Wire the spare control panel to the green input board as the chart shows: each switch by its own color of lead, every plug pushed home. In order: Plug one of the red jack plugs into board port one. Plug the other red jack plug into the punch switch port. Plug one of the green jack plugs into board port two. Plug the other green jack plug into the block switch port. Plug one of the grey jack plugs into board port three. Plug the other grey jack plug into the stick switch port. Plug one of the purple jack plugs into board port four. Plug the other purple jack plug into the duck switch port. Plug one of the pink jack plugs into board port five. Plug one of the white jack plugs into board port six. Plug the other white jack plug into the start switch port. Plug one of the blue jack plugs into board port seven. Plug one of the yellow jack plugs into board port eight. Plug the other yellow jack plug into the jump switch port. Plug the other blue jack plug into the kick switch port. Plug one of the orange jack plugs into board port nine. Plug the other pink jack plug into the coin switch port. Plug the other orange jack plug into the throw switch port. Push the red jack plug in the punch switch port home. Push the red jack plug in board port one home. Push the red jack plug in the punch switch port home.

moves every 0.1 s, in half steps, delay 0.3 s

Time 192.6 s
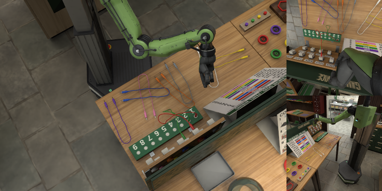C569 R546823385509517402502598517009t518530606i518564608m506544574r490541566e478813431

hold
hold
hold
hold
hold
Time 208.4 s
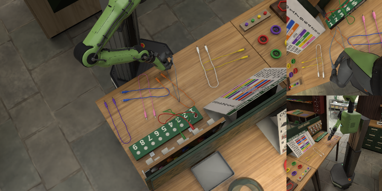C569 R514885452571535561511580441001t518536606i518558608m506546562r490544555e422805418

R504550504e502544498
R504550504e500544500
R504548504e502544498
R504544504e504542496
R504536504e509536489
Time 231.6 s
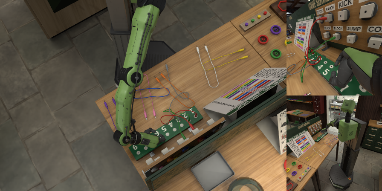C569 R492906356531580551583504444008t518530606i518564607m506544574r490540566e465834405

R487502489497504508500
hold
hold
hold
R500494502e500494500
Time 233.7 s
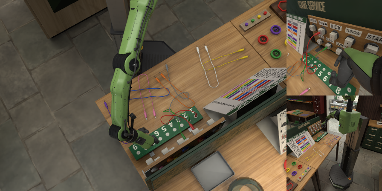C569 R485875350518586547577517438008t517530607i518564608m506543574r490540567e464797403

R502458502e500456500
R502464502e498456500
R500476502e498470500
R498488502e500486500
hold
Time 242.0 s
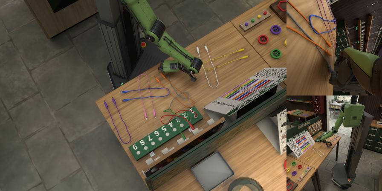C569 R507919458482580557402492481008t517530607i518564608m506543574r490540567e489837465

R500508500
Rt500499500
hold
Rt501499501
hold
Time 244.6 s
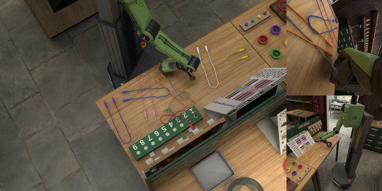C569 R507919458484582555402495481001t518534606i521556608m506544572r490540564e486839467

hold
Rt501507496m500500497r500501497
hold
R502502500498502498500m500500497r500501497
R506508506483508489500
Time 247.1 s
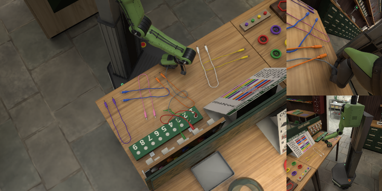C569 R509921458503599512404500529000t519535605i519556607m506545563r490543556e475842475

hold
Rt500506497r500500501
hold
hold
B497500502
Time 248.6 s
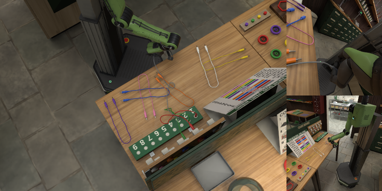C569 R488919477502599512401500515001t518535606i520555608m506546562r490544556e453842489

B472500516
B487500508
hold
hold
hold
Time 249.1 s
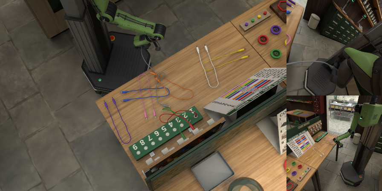C569 R471919487501599512400500507001t518535606i520556608m506546562r490544556e435842497

hold
hold
hold
hold
R512480495499496484500
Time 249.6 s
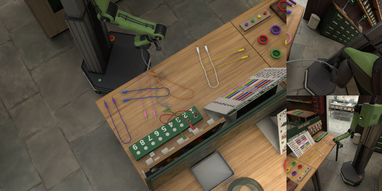C569 R472919487501599512400500507001t518535606i520556608m506546562r490544556e434842497

R519456491498494468500
R521438489495492458500
R525430486495490456500t501508496i501489492m500499501
R535426482493488458500t501510495i502487491
R545426479492490462500t501512494i501486489
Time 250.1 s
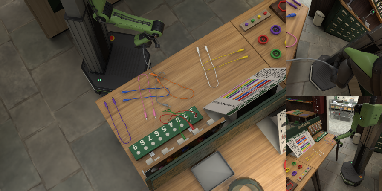C569 R476913486515598511401515503001t518535606i520556608m506546562r490544556e428843498

R550430473492492468500t502514493i501484488
R552434469490492473500t502516491i503483486
R554438464488494477500t502515492i503483487
R558440464489498479500t501510495i502487491m500501499r500500499
R562442462489500481500t501506498i501491494
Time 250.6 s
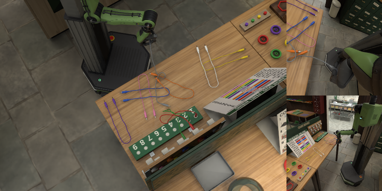C569 R489892479549587506413549491000t518535606i519555607m506545563r490544556e418844497

R562444462489502481500t501505498
R562446462491504483500
R560442462491504483500r500500501
R560440464491506483500
R558440466491506483500
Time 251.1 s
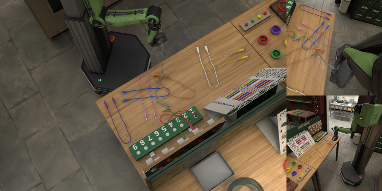C569 R504878470562578499422562486001t518534606i519555607m506546562r490544555e425843492

R558438466493506482500
R556438468493506482500
R552440471493506484500
R544446475495504486500
R527466484495502492500
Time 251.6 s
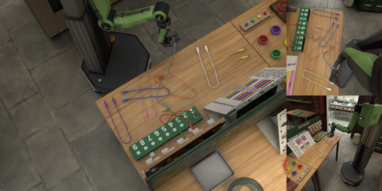C569 R521859459574566489433573484001t519534606i519555607m506546562r490544556e439840483

hold
hold
hold
hold
hold
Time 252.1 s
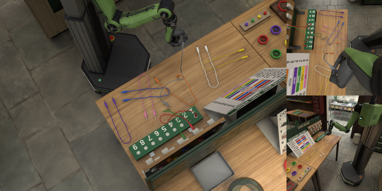C569 R528852455578561486437576484001t519534606i519555607m506546562r490544556e445838481

hold
hold
hold
R475530516502498506500t499506497m500500501
R448562531507494514500
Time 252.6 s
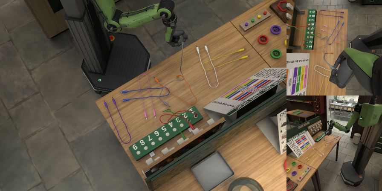C569 R528852455578561486438576483001t519534606i519555607m506546562r490544556e445838481

R429576543507494518500
R423574545509494517500
R421570545509496517500
R428558541509498515500
R456532525505498510500
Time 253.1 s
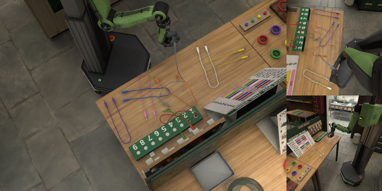C569 R516865462572569492431571485001t518534606i519555607m506546563r490544556e436841485

R485512509
R500502500500500502500
R502500500
hold
hold
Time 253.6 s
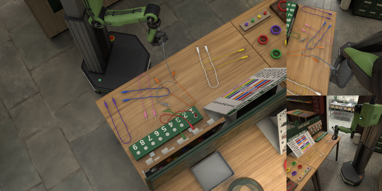C569 R504875469566575497426565486001t518534606i519555607m506546563r490544556e424843491

hold
hold
hold
B503500499
B513500498
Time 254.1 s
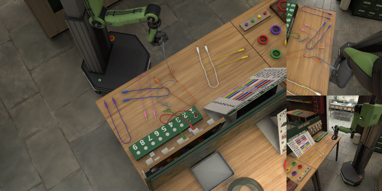C569 R504875469566575497425565487001t518534606i519555607m506546563r490544556e425843491

B527500496
B541500494
Rt498505497i502490493 B552500492
B559499491
B561499490
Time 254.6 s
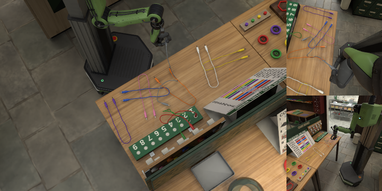C569 R512874467566575496425565487001t518534606i519555607m506546563r490544556e434843488

B559499492
B554500494
B547500494
B535500495
B521500496
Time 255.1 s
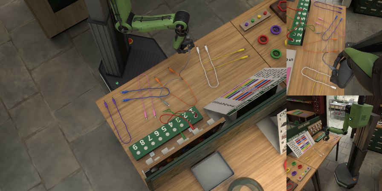C569 R541875456566575494425565490001t517534606i520555608m506546563r490544556e462843481

hold
hold
hold
hold
hold
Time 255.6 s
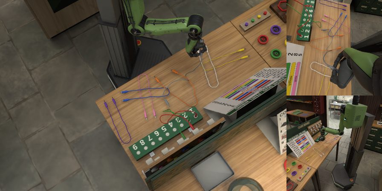C569 R550875452565575493424565491001t517534606i520555608m506546563r490544556e472843478

Rt501505498
hold
hold
hold
hold
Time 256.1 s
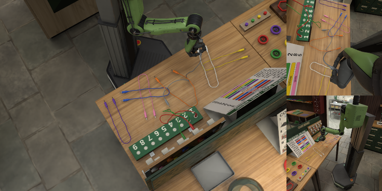C569 R550875453566575493424565491001t517534606i520555608m506546563r490544556e472843478

hold
hold
hold
hold
hold
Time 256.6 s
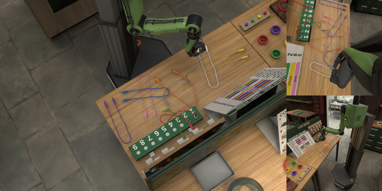C569 R550875453566575493425565491001t517534606i520555608m506546563r490544556e472843478

hold
hold
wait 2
R491540515507498510500
R482584529511494521500
R480608533516494529500
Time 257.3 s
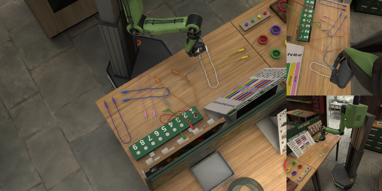C569 R550875453566575493425565491001t517534606i520555608m506546563r490544556e472843478

R482610531516496535500t501507497i501489491
R482604529517498541500t501510496i501487490
R482596525517500543500t502512494i502485488
R483578523515502543500t502514493i503484487
R481562521515502543500t502516492i503482486
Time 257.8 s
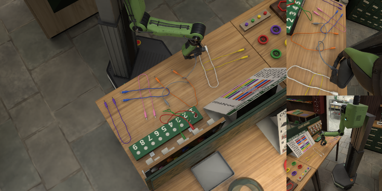C569 R545899460546589506412546495001t517534606i520555607m506546563r490544556e475843481

R479542519513500543500t502517491i504482485
R479530517513500541500
R487528513508500526500
R494532504
R496530502t501515492i504483487
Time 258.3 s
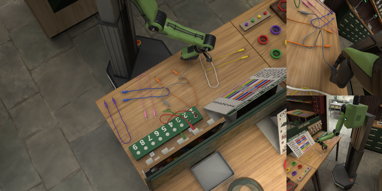C569 R538917467505598520400505499001t519534606i519555607m506546563r490544556e499837478

R498520500t500516491i504483486
R500510500t500515492i504483487
Rt499512494i503486489
Rt500514493i504484488
Rt500516491i504483486
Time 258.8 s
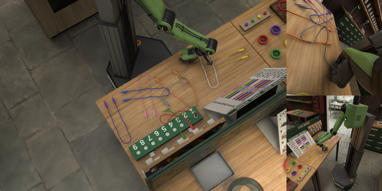C569 R537923468502598521400502499001t519534606i519555607m506546563r490544556e505834477

Rt500517491i504482486
hold
R500500500
hold
hold
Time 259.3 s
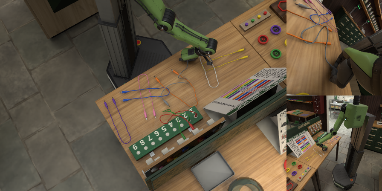C569 R537923468502598521400502499001t518534606i519555607m506546563r490544556e505834477

hold
hold
R500500500
hold
hold
hold
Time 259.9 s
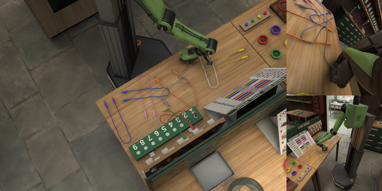C569 R537923468502598521400502500001t518534606i519555607m506546563r490544556e505835477

R500500500
hold
hold
hold
Rt500512494i503486490
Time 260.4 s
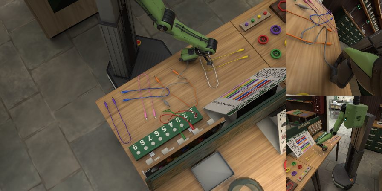C569 R537923467502598521400502499001t518534606i519555607m506546563r490544556e505835477

Rt500504499i501496498
Rt500499500i500501500
Rt500497500i500502500
Rt500496501i499503500
Rt500495501i499505500
Rt500497500i499506500m500499505r500498504
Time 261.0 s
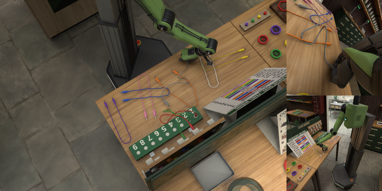C569 R537923467502598521400502499003t518533607i519556607m506546563r490544556e505835477

Rt500500499m500498507r500497506
Rm500498507r500497507
Ri500501500m500500506r500499505
R500498500m500500504r500500504
R500490500
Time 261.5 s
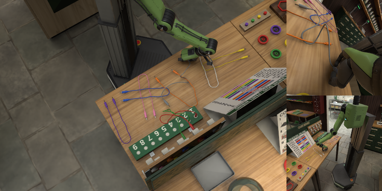C569 R537923467502598521400502499010t518529607i518563607m506544568r490541561e505835477

R500480502m500500501
R502470502m500500501
R502462500500500498500
R500456500
R496460500498500498500
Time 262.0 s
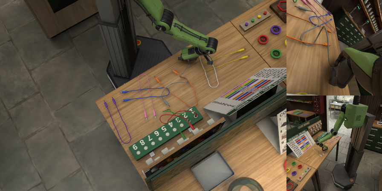C569 R537920468502598521400502499009t518529606i518564608m506543573r490541566e503836477

R498476500
R500494500500500500500
R502500502500500500500
hold
R500500500
